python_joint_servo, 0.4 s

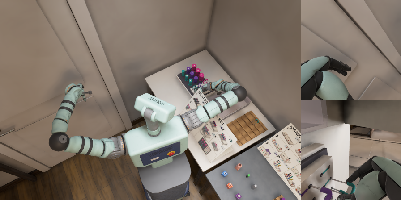R joints 29 102 -70 97 -5 51 -20, 387 -442 100, 71 14 -68, -19 98 1, 13, tips 11 21 105, 12 57 106, 5 37 57. L joints 5 135 12 112 131 -58 50, 441 330 414, 0 0 -100, -100 0 0, 81, tips 13 10 103, 18 -89 104, 3 -90 105. Torso joints 276. Base. Camera -431 72 1617, 49 -9 -87, -32 -95 -8
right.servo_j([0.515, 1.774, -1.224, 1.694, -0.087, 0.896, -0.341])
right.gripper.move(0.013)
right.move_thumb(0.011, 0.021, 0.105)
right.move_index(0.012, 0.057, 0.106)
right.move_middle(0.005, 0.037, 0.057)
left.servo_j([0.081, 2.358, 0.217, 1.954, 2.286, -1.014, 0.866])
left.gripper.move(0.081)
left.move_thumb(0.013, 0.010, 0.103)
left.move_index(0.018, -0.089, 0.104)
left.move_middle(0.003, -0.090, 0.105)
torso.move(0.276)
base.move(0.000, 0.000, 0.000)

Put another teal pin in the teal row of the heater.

right.servo_j([0.507, 1.751, -1.226, 1.676, -0.087, 0.892, -0.353])
right.gripper.move(0.000)
right.move_thumb(0.012, 0.026, 0.104)
right.move_index(0.013, 0.052, 0.105)
right.move_middle(0.005, 0.037, 0.058)
left.servo_j([0.080, 2.359, 0.218, 1.954, 2.287, -1.014, 0.866])
